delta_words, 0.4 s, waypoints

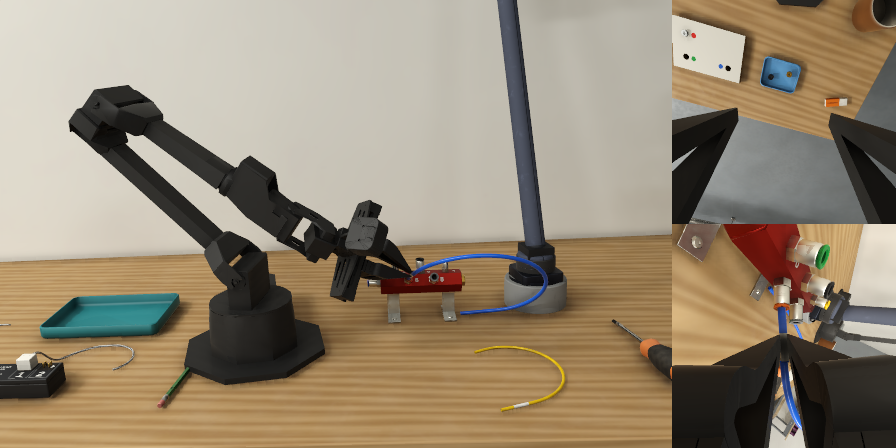R 86 339 945, 83 51 24, 34 -79 50, 5. L 810 116 790, -5 100 -3, 99 5 14, 66. Camera 437, -2 26 96, 100 6 0

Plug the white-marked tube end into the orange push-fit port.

R down 1 away 2 tipaway 1 close 5 L right 0
